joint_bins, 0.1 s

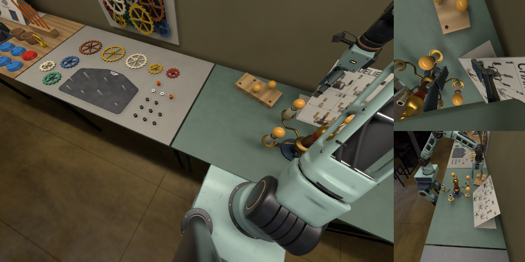R joints 12 37 -2 77 1 66 -89, 589 -137 214, 0 0 -100, 96 -27 0, 70. Torso joints 368. Base. Camera -24 160 683, 40 18 -90, 42 -91 0

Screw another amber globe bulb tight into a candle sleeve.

122 135 131 116 126 134 127 130 128 128 128 128
